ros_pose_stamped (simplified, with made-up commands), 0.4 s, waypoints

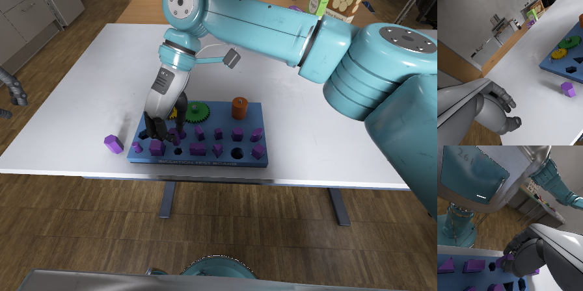R 425 112 106, -1 0 -100, -82 57 1, 10, tips 15 35 124, 21 59 125, 4 61 125. L 435 437 159, 0 0 -100, -99 11 0, 20, tips 15 -29 124, 21 -64 125, 4 -65 126. Camera 182 4 427, 55 3 -83, 5 -100 0
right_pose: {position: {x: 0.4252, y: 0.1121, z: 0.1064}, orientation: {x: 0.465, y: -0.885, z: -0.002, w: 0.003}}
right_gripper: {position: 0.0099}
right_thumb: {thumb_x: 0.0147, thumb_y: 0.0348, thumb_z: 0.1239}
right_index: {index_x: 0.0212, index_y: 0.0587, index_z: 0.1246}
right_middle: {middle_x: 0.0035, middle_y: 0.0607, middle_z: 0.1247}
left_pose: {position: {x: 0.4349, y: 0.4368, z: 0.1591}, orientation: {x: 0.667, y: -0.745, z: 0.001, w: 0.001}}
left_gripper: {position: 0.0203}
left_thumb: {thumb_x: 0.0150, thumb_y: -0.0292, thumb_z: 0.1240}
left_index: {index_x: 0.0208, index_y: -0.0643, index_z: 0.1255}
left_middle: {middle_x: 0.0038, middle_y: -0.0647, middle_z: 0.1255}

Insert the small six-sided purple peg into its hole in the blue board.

right_pose: {position: {x: 0.4233, y: 0.1137, z: 0.0784}, orientation: {x: 0.467, y: -0.884, z: -0.002, w: 0.002}}
right_gripper: {position: 0.0000}
right_thumb: {thumb_x: 0.0148, thumb_y: 0.0450, thumb_z: 0.1208}
right_index: {index_x: 0.0207, index_y: 0.0542, index_z: 0.1231}
right_middle: {middle_x: 0.0046, middle_y: 0.0538, middle_z: 0.1217}
left_pose: {position: {x: 0.4355, y: 0.4359, z: 0.1593}, orientation: {x: 0.672, y: -0.741, z: 0.001, w: 0.001}}
left_gripper: {position: 0.0193}
left_thumb: {thumb_x: 0.0152, thumb_y: -0.0299, thumb_z: 0.1240}
left_index: {index_x: 0.0207, index_y: -0.0638, index_z: 0.1255}
left_middle: {middle_x: 0.0038, middle_y: -0.0648, middle_z: 0.1255}
